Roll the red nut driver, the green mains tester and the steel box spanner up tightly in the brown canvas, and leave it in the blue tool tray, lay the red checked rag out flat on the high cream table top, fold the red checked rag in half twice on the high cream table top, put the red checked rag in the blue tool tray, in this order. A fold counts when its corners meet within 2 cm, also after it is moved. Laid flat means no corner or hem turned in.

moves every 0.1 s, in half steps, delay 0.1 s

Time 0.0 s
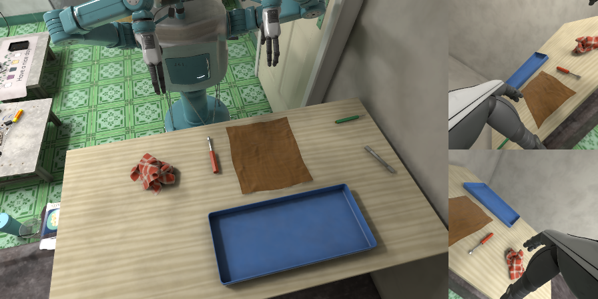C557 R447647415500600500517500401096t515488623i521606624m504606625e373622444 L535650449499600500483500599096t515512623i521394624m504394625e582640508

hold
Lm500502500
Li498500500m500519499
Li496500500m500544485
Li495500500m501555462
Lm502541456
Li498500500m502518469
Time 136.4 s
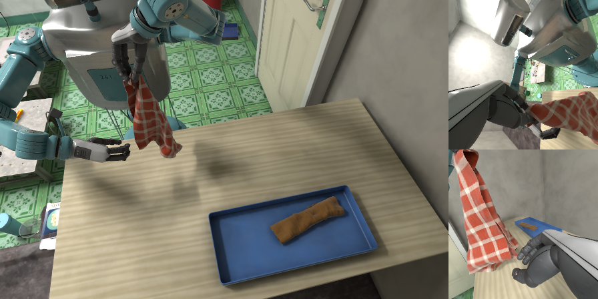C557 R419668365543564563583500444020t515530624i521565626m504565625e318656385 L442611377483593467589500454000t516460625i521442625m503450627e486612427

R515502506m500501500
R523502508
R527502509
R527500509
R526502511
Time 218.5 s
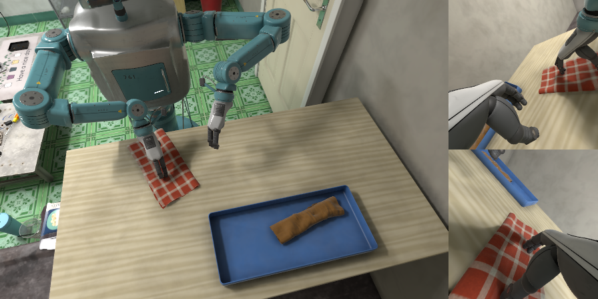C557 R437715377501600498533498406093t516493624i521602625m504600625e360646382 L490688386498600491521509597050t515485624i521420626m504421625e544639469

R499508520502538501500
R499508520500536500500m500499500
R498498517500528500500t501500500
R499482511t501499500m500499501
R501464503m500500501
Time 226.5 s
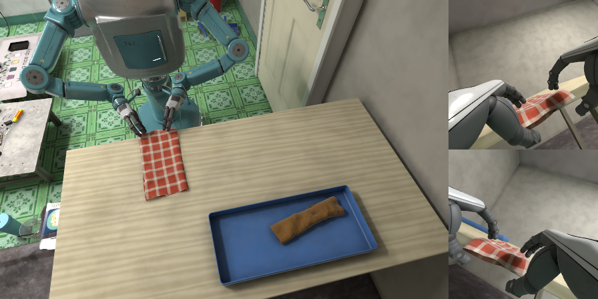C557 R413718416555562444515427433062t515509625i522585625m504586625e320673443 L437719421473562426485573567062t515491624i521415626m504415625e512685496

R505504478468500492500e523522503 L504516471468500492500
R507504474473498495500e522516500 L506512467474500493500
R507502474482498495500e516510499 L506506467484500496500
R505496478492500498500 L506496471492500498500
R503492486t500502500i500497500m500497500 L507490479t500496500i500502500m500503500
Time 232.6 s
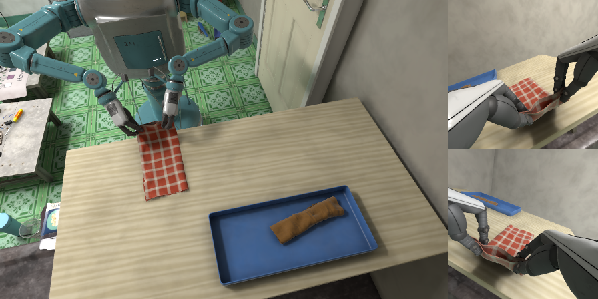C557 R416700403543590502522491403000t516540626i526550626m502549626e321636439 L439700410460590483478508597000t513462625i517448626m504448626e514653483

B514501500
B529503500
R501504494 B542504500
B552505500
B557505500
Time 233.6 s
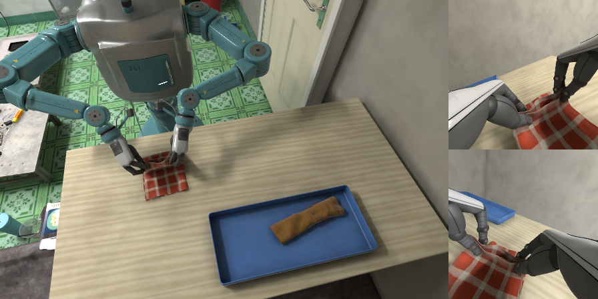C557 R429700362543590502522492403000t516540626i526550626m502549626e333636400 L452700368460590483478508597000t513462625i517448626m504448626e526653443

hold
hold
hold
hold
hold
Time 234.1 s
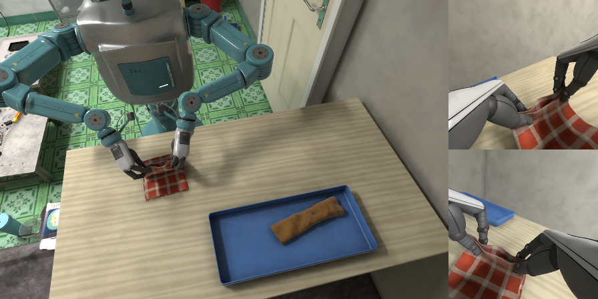C557 R429700359543590501522491403000t516540626i526550626m502549626e335635395 L453700366460590483478509597000t513462625i517448626m504448626e528653439

hold
R503504490512500504500 L505504491512500502500
R505510478524500506500 L508510481522500505500
R509512471530500507500 L509512473530500507500
R509512471532500508500 L509514473533500506500
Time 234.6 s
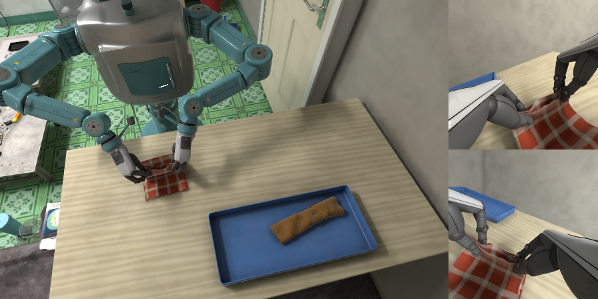C557 R430701357541591512522503402000t516540626i526550626m502549626e338634394 L454701364458590493478498598000t513462625i517448626m504448626e526652437

R509512471532500508500 L509512475533500506500
R508514472533500506500 L509514475532500508500
R507516474533500506500 L509516475532500508500
R506520476532500508500 L508520477532500508500
R505524478532500508500 L507524479533500506500
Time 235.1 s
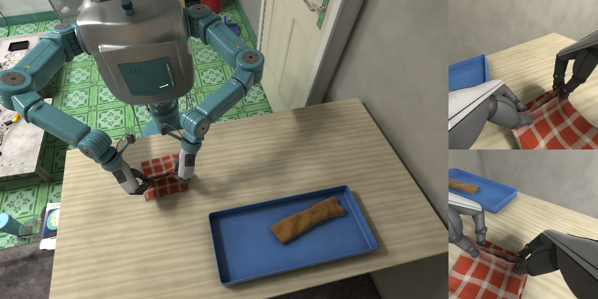C557 R432705350535586537521532408000t516540626i526550626m502549626e348636392 L456705358452586519480468593000t513462625i517448626m504448626e519651431

R504528480532500508500 L507528479533500506500
R504528480530500507500 L505528482530500507500
R504524484527500505500 L504524484526498507500
R502514492516500504500 L503516490516498504500
R500506496
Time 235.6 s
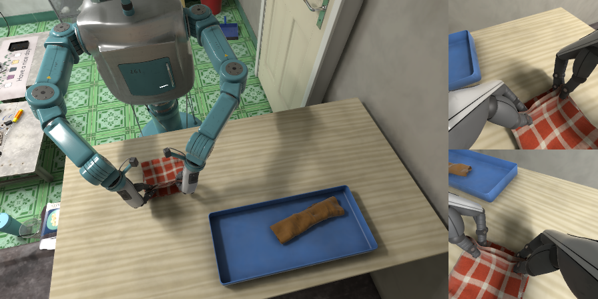C557 R433711347530575559518557420000t516540626i526550626m502549626e364648391 L457711354447575541482443580000t514462625i517448626m504448626e505656423

hold
hold
R498500499500502500500
hold
hold
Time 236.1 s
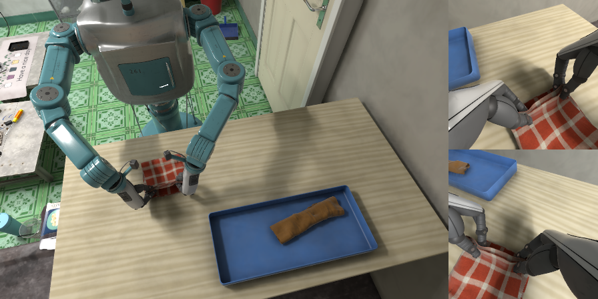C557 R433711346530574560518557420000t516540626i526550626m502549626e366649391 L457711354447574541482443580000t514462625i517448626m504448626e503656422

hold
hold
R500498500 L501498503
hold
hold
R500500500
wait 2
R494486503498500499500 L495488502498500499500
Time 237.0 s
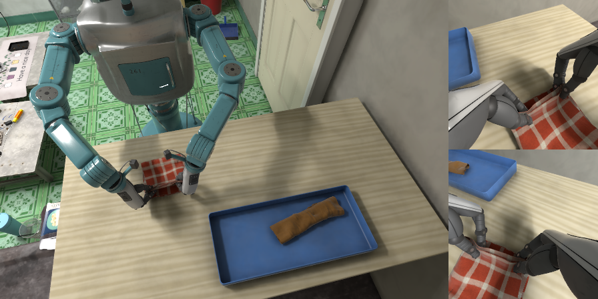C557 R433711346530574560518557420000t516540626i526550626m502549626e366649391 L457711354447574541482443580000t514462625i517448626m504448626e503656422

R488476505496500498500e471472496 L487476502496500498500e508480502
R487482500496500498500 L486482502
R489500494 L490500497
R494516490502500501500 L494516490502502501500
R498520490504500502500 L497520489504502502500
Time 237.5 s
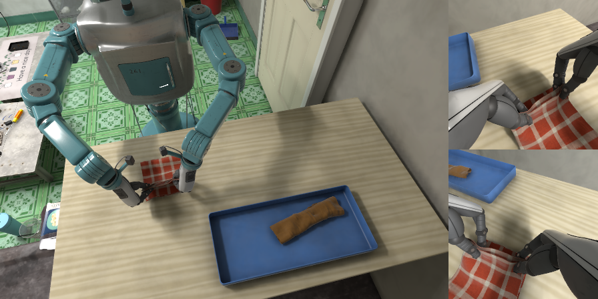C557 R431708346531575558518555419000t516540626i526550626m502549626e362646391 L454708354448575540481444581000t514462625i517448626m504448626e504654422

R500514496504500502500 L498514495
R501506498 L501506498
hold
R500500500 L500500500
hold
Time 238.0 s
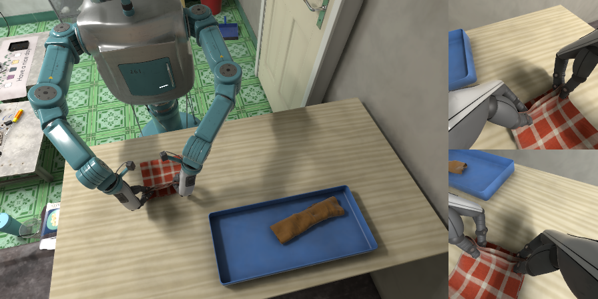C557 R431711345530574560518557420000t516540626i526550626m502549626e365649391 L454711353447574541482443580000t514462625i517448626m504448626e500655421

Rt501522492i494489495m502494497 Lt503479492i503515494m500506497
R499498502t500508496i495498498m501503498 L499498502t502492496i504504498m500497499
R498496504t500491499i497511500m500516501 L500496504t501508498i502489500m500488499
R499496506t500484499i500516500m501514500 L499496506t500513499i501484500m500485499
R499496506t501482499i498517499m502515499 L499496506t500515500i501482500m500487500
R499496506t500490499i499510499m501508499 Lt500509500i501491499m500494500
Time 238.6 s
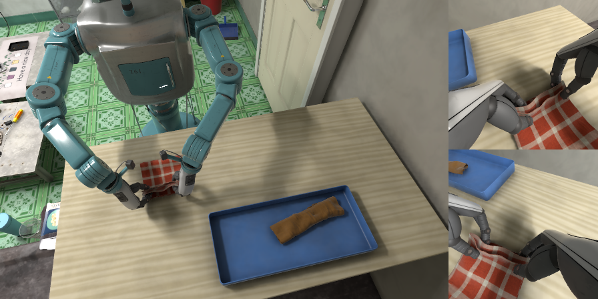C557 R430710346530574560518557420011t515534625i522560626m503561626e364648391 L454711354448574541482443580013t515467624i520440626m504437625e501655422

R498496504t500497500i499503500 L498496504t500503500i500498499
R498496504m500501500 L500496504i500501500
R500496496496500498500i500499500 L502494496498500499500
R504492480490500497500i500499500 L505492482492500498500
R508488468486500497500 L505490469486500497500
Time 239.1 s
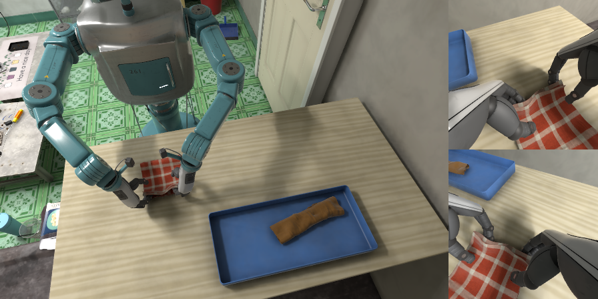C557 R430710347530575559518556419029t515525624i521569625m504569625e362647391 L454710354448575541482443580029t515475624i521431625m504431625e503655422

R509486466484500496500 L507486465482500495500
R508478472480500496500 L506476471480500496500
R504464484474500493500 L505464482474498493500
R501454498470500493500 L501456498470498493500
R495452513468500492500e436438505 L497454514468500492500e558466531
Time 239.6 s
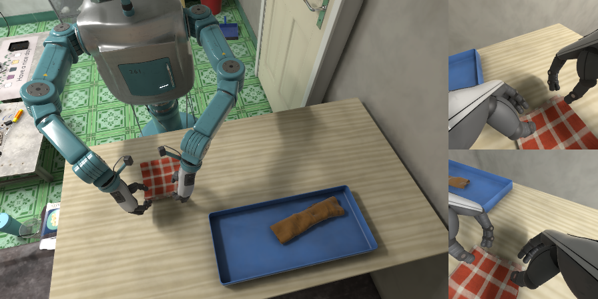C557 R432705339533583546520542411029t515525624i521568625m504569625e360644391 L455705347451582528480458589029t515475624i521431626m504431625e504652422

R492460532468500492500e432432514 L494460533468500492500
R487468550468500492500 L490468549467500494500
R486476561470500493500 L487476559469500495500
R489480560473500495500 L485480558471502494500
R492486545480500494500 L488484544480502496500
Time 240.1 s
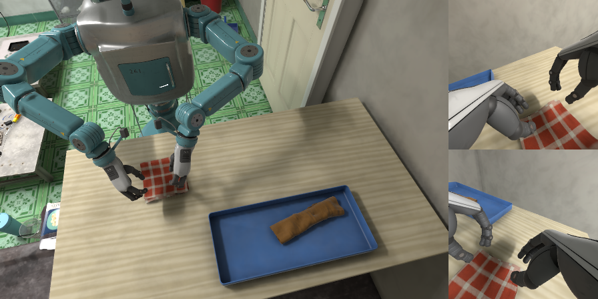C557 R430695347539590520521512403029t515525624i521568625m504569625e344627394 L454695355456590502478487597029t515475624i521431626m504431625e520645431

R497494523 L493494521
hold
hold
L500500500500500500500
hold
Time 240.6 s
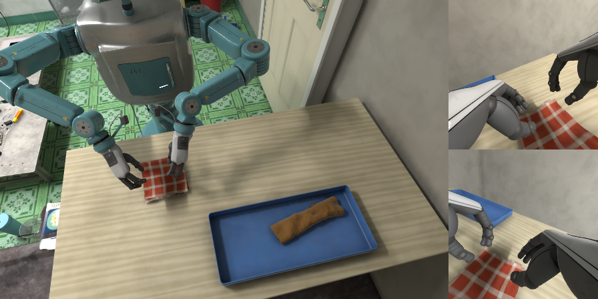C557 R429693352541590512521503402029t515525624i521568625m504569625e340624396 L452693360458590494478496598029t515475624i521431626m504431625e523645434

hold
L521500516498506495500t500503500i500497500m500497500
R500500500499498502500t500497500i500503500m500503500 L543496534497512489500t500509500i500491500m500491500e538486536
R506502501496486503500t500492500i500509500m500508500e507494499 L564494550496516486500t500514500i500486500m500486500e553482555
R512506499492474503500t500487500i500514500m500513500 L571492558495518484500t500514500i500487500m500487500e556486566
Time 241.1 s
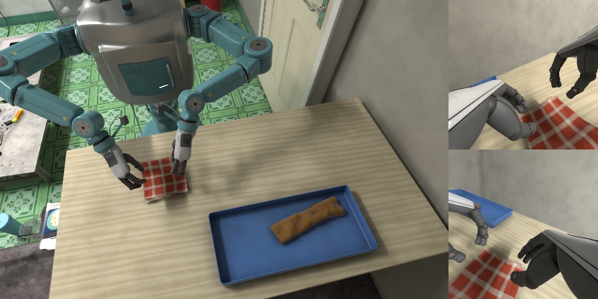C557 R429693352540591512523503403032t515523624i521570625m504570625e340624396 L458693365462592494484500599040t515480624i521426626m504425625e530643441

R514506498491468504500t500483500i500516500m500516500 L577494561495520484500t500509500e558492575
R513508500490466506500t500486500i500513500m500513500 L577494561493522483500e553494580
R515508501490466506500i500507500 L578496561495522484500e547494583
R515508501490466506500 L576494562496520482500
R515508501491466504500 L566494555497518485500
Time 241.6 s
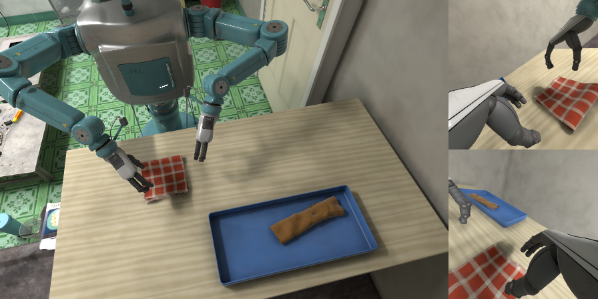C557 R432695353533593515547498412068t515505625i521589626m504588625e343625395 L477692379474596494500506600061t515492624i521415626m504415625e541641457

R515508501491464504500 L552496543498514487500
R513508500490464506500 L531500523499508493500
R515508501488464505500 L511500508499504497500
R515508501488466505500
R515508501490466506500
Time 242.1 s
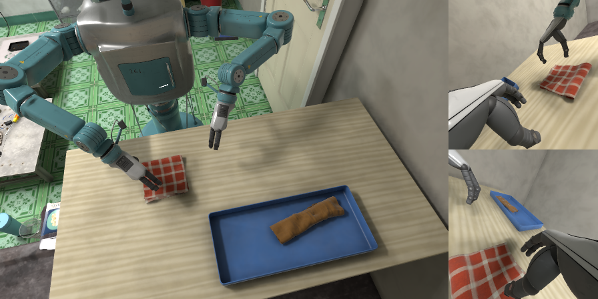C557 R436697353523596516572494431070t515504625i521589626m504589625e344633393 L488691388482598494511508599062t515492624i521415626m504415625e547642471

R515508501490464506500
R515510501490464506500
R515508501490466506500
R515508501489466503500
R514508503489466503500e530518495
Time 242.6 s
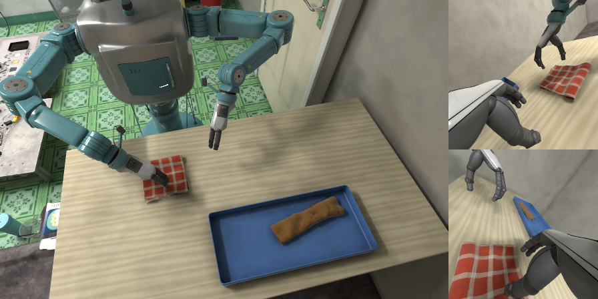C557 R439699353514598513590493457070t515504625i521589626m504589625e349642391 L488691388482598494511508599062t515492624i521415626m504415625e547642471

R512510502490466506500
R515508501490464506500
R515508501490464506500
R515508501490466506500
R514508503490466506500
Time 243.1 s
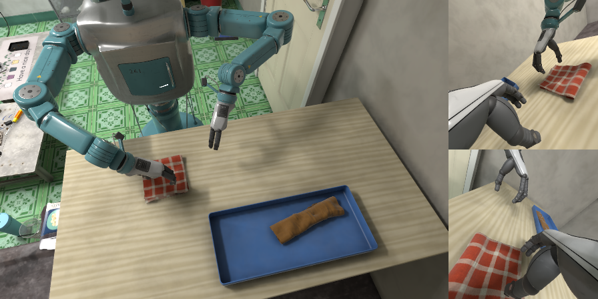C557 R443702353506600507599495488070t515504625i521589626m504589625e358647391 L488691388482598494511508599062t515492624i521415626m504415625e547642471

R514508503490466506500
R512508502491470504500
R508504502494482503500
R504502502497492501500
hold
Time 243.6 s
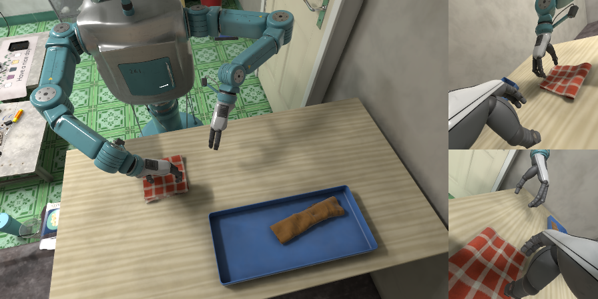C557 R446703354500600500599500515070t515504625i521589626m504589625e367650391 L488691388482598494511508599062t515492624i521415626m504415625e547642471

R500500500
hold
R500508500
R498526499
R500538500
R500538500
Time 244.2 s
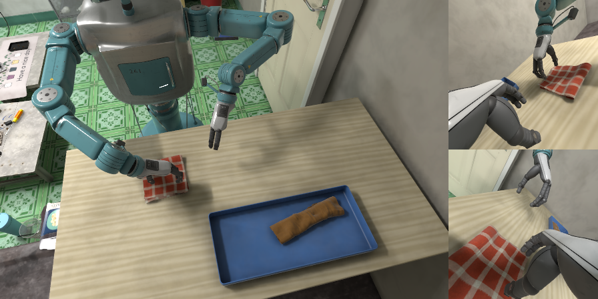C557 R446706354501600500599499516070t515504625i521589626m504589625e368652391 L488691388482598494511508599062t515492624i521415626m504415625e547642471

R501534498e504512502
R500532500e504510502
R500522500
R500510500
R500504500
